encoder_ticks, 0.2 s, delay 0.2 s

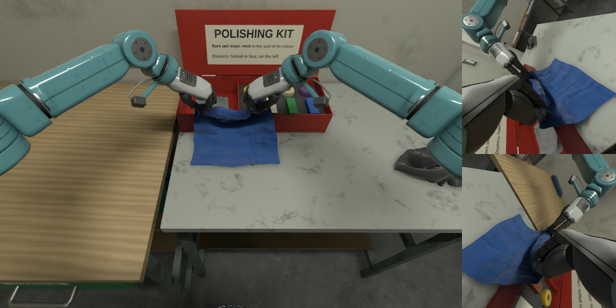R joints 80 24 -72 67 91 -58 -62, 624 -78 946, 33 0 -94, 0 100 0, 0, tips 16 45 122, 21 53 123, 4 54 124. L joints 81 25 -73 67 93 -57 -63, 625 84 945, 33 0 -94, -1 100 0, 0, tips 14 -43 122, 21 -56 125, 5 -55 124. Torso joints 304. Base. Head 0 52. Camera 145 0 1353, 62 0 -78, 0 -100 0
2958,2322,1234,2811,3085,1393,1342,0,16,45,122,21,53,123,4,54,124,2967,2334,1216,2812,3109,1404,1335,0,14,-43,122,21,-56,125,5,-55,124,304,0,0,2048,2049,2636

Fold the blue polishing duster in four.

2959,2316,1238,2797,3086,1396,1330,0,17,54,118,20,46,120,4,51,123,2968,2328,1218,2799,3108,1406,1325,0,17,-54,118,20,-46,121,5,-53,122,304,0,0,2048,2049,2636
